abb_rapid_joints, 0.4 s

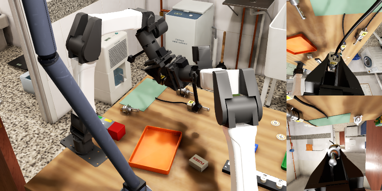R joints 46 33 85 -5 54 -23, 407 192 140, 8 95 -31, -99 4 -14, 31. L joints 3 10 91 71 59 -90, 409 233 137, 10 -52 -85, 99 -5 14, 31. Camera -392 -417 779, 60 56 -57, 66 -75 -5
T_ROB_R: MoveAbsJ [46.4,33.0,85.3,-5.2,53.6,-22.9], vmax, fine, tool0;
T_ROB_R: g_MoveTo 31.4;
T_ROB_L: MoveAbsJ [2.7,9.9,91.0,70.9,58.9,-90.2], vmax, fine, tool0;
T_ROB_L: g_MoveTo 31.4;

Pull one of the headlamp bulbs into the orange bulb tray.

T_ROB_R: MoveAbsJ [46.6,32.7,84.9,-4.2,53.5,-22.8], vmax, fine, tool0;
T_ROB_R: g_MoveTo 21.4;
T_ROB_L: MoveAbsJ [2.7,9.7,90.7,71.9,59.5,-90.6], vmax, fine, tool0;
T_ROB_L: g_MoveTo 21.4;
